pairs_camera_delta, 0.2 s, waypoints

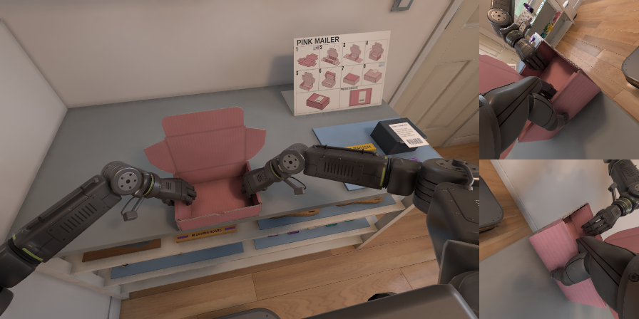R 42 104 699, -8 39 92, -93 29 -21, 4, tips 12 30 104, 20 47 105, 4 46 104, -10 44 102, -22 44 91. L -177 130 652, -5 52 86, -98 13 -13, 26, tips 13 -26 102, 17 -61 105, 3 -68 105, -10 -70 102, -23 -71 92. Base. Head -11 50. Camera 623, 0 -64 -77

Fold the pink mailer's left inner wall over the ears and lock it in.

R: position x=+0 y=+2 z=+2 rotation rx=-0.2 ry=-0.1 rz=-0.1 grip=-4 thumb thumb_x=+1 thumb_y=+30 thumb_z=-15 index index_x=-3 index_y=-18 index_z=-8 middle middle_x=+0 middle_y=-6 middle_z=-3 ring ring_x=+1 ring_y=-6 ring_z=-2 | L: position x=-2 y=+6 z=+11 rotation rx=+1.2 ry=-0.3 rz=+2.1 grip=-1 thumb thumb_x=+0 thumb_y=+0 thumb_z=+0 index index_x=+1 index_y=+0 index_z=+0 middle middle_x=+0 middle_y=+1 middle_z=+0 ring ring_x=+0 ring_y=+3 ring_z=+0 little little_x=+0 little_y=+3 little_z=+0 | base forward=+0 left=+0 turn_left=+0.0
